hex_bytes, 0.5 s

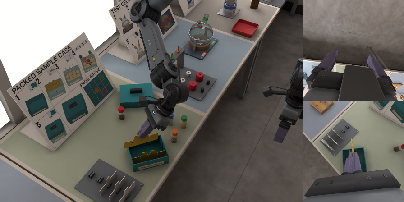R -32 972 755, -56 80 -21, -34 0 94, 1. L 429 851 687, -1 100 0, -54 -1 -84, 94. Base. Camera 1112, 0 73 69, 100 0 0

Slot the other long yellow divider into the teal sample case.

6EE8487DC7B6800868FF5800800800800800800000800800800
